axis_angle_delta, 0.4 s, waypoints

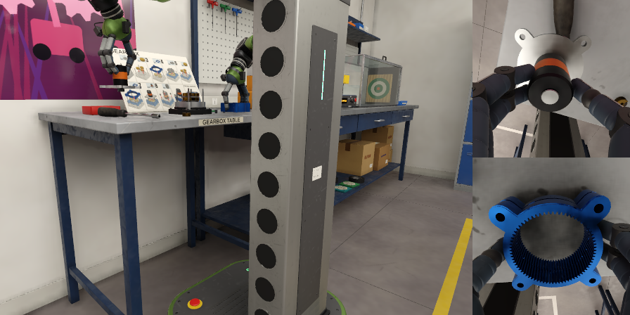R 308 -218 882, 0 0 -100, 2 -100 0, 78, tips 0 -48 145, 12 48 147, -12 48 147. L 375 225 996, 0 0 -100, 28 -96 0, 33, tips 0 26 145, 12 -24 146, -12 -25 146. Base. Camera -521 670 918, 67 -72 -20, -73 -68 1

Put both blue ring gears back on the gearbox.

right position: 0.3 0.5 10.5; gripper: 6.4; thumb: 0.0 2.3 -0.3; index: 0.0 -2.0 -0.2; middle: 0.0 -2.0 -0.2
left position: 0.0 0.0 0.2; gripper: 1.8; thumb: 0.0 -2.8 -1.1; index: 0.0 2.1 -0.7; middle: 0.0 2.5 -1.0
base: 0.0 0.0 0.0
